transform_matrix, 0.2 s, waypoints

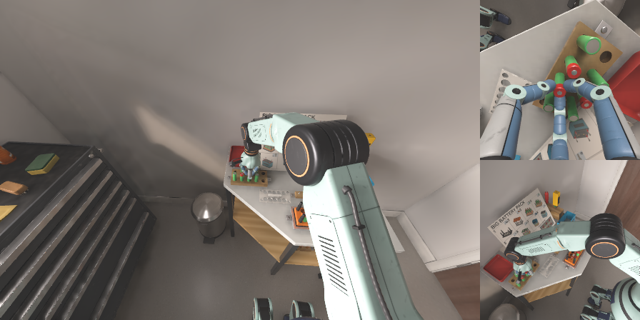R 546 202 69, 0 1 -100, 100 0 0, 13, tips 0 -15 146, 13 7 146, -13 7 146. Base. Camera 54 215 682, 69 5 -72, 7 -100 0
matrix: -0.001 1.000 0.000 0.546 1.000 0.001 0.005 0.202 0.005 0.000 -1.000 0.069; gripper: 0.013; thumb: 0.000 -0.015 0.146; index: 0.013 0.007 0.146; middle: -0.013 0.007 0.146
base: 0.000 0.000 0.000

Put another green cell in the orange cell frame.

matrix: 0.000 1.000 0.000 0.546 1.000 0.000 0.005 0.202 0.005 0.000 -1.000 0.080; gripper: 0.001; thumb: 0.000 -0.008 0.142; index: 0.003 0.001 0.141; middle: -0.002 0.002 0.141
